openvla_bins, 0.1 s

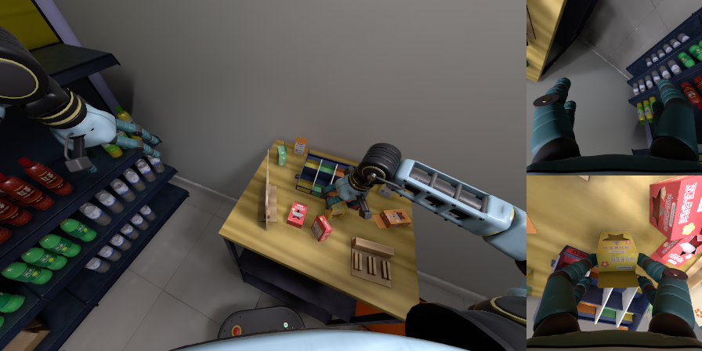R 238 79 589, -4 47 88, -99 7 -8, 45, tips 19 -27 132, 19 34 133, -19 42 131, -19 -42 131. L -311 -48 410, -6 35 94, -95 26 -16, 112, tips 19 66 131, 19 -66 131, -19 -66 131, -19 66 131. Base. Camera 575, 0 -64 -77

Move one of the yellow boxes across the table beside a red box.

128 128 128 128 128 128 68 128 128 128 128 128 128 128 128 128 128 128 128 128 128 128 128 128 128 255 128 128 128 128 128 128 128 128 128 128 128 128 128 128 128
